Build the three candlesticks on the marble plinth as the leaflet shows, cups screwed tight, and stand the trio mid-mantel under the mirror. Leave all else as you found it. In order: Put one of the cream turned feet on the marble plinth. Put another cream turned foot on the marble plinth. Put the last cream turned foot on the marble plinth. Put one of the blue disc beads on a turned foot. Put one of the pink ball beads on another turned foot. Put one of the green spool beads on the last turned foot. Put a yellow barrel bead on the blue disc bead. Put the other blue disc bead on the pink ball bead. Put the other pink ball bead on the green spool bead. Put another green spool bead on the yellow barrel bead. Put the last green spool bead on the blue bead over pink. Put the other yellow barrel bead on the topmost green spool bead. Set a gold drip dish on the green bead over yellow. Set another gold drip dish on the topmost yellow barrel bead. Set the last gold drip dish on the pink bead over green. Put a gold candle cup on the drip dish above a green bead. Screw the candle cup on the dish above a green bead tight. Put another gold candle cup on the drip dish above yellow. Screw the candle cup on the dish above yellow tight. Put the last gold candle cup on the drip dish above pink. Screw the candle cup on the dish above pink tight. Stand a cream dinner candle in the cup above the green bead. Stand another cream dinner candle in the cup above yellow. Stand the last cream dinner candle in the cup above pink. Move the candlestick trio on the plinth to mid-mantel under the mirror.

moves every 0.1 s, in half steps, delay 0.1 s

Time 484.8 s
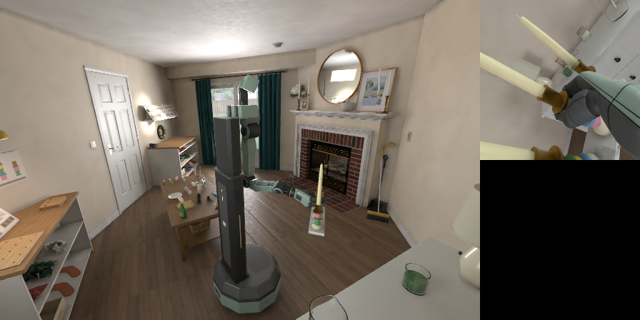C517 R620653527599509507504522403000t518552646i529568649m508566647r486552567e509660621

B513500505
B513500506
B513501506
B514501506
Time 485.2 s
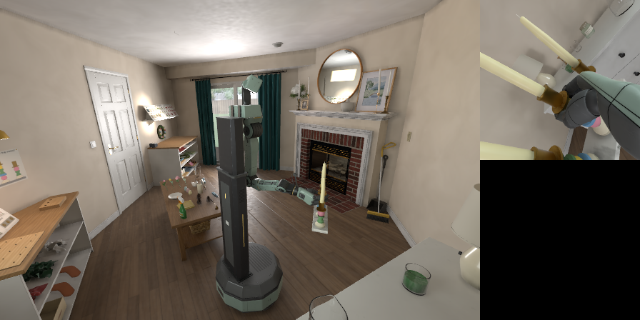C517 R626653532599509508506522403000t518552646i529568649m508566647r486552567e514660624

B514500505
B514500505
B514500507
B515501507
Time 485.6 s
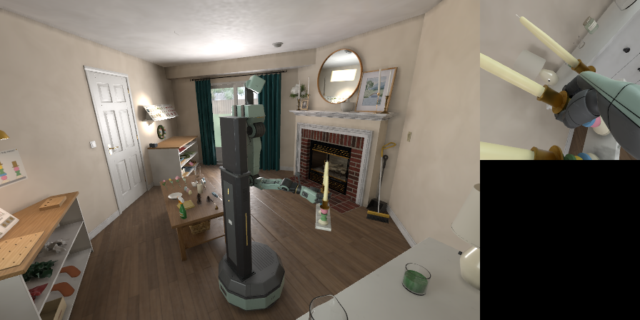C517 R633653538599509510508522403000t518552646i529568649m508566647r486552567e519660628

B515500506
B515500505
B514500506
B515501507
